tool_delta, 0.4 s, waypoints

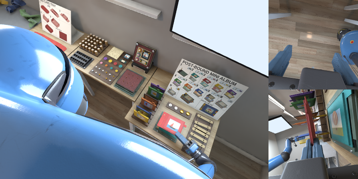R 271 850 138, -62 9 78, 8 100 -5, 5. L -466 738 502, 0 100 0, 84 0 -54, 94. Base. Camera 938, 0 88 47, 100 0 0

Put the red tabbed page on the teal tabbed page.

R500519502494500499495 L500500500 B500500500
